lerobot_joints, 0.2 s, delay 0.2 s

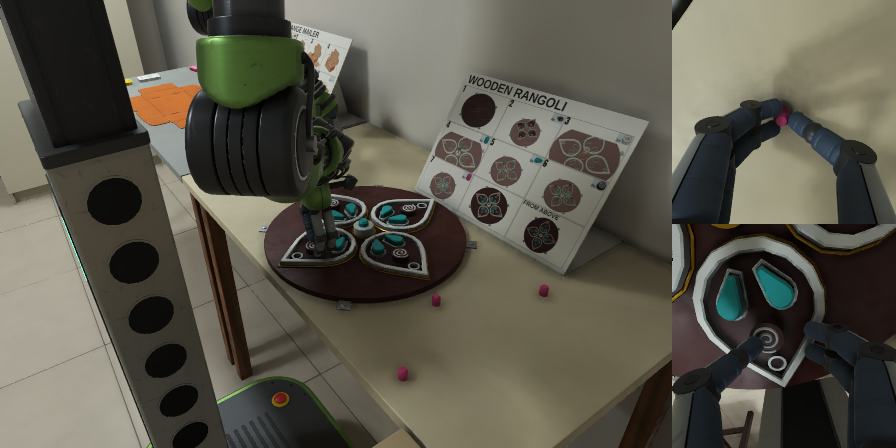R joints -47 -26 98 32 -42 127, 220 -17 50, 0 0 -100, -16 -99 0, 38, tips 0 -28 146, 12 27 146, -12 27 147. L joints 33 21 42 45 -63 80, 516 424 23, 0 0 -100, 70 -72 0, 5, tips 0 12 145, 12 -10 146, -12 -10 147. Torso joints 808. Base. Camera -180 -726 598, 45 72 -53, 83 -56 -5
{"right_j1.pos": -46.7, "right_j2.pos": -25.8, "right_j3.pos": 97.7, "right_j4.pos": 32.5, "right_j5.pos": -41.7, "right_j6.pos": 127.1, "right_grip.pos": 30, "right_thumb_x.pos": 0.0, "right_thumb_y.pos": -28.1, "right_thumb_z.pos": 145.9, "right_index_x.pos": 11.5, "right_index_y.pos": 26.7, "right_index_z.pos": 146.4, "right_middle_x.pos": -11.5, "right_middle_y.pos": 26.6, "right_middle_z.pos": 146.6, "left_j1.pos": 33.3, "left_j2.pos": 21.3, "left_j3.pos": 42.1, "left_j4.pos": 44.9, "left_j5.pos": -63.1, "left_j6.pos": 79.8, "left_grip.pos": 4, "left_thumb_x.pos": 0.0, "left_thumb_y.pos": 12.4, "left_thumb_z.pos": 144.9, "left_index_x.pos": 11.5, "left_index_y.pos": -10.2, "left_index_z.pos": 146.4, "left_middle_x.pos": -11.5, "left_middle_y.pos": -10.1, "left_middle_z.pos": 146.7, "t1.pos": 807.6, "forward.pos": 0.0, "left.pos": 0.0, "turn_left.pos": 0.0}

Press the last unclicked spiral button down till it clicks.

{"right_j1.pos": -45.1, "right_j2.pos": -26.4, "right_j3.pos": 96.7, "right_j4.pos": 34.3, "right_j5.pos": -41.2, "right_j6.pos": 123.9, "right_grip.pos": 30, "right_thumb_x.pos": 0.0, "right_thumb_y.pos": -28.2, "right_thumb_z.pos": 145.8, "right_index_x.pos": 11.5, "right_index_y.pos": 26.4, "right_index_z.pos": 146.4, "right_middle_x.pos": -11.5, "right_middle_y.pos": 26.5, "right_middle_z.pos": 146.6, "left_j1.pos": 33.2, "left_j2.pos": 21.4, "left_j3.pos": 42.0, "left_j4.pos": 44.9, "left_j5.pos": -63.0, "left_j6.pos": 79.8, "left_grip.pos": 0, "left_thumb_x.pos": 0.0, "left_thumb_y.pos": 9.0, "left_thumb_z.pos": 143.1, "left_index_x.pos": 11.5, "left_index_y.pos": -8.2, "left_index_z.pos": 145.7, "left_middle_x.pos": -11.5, "left_middle_y.pos": -7.8, "left_middle_z.pos": 146.0, "t1.pos": 807.6, "forward.pos": 0.2, "left.pos": 0.2, "turn_left.pos": 0.0}
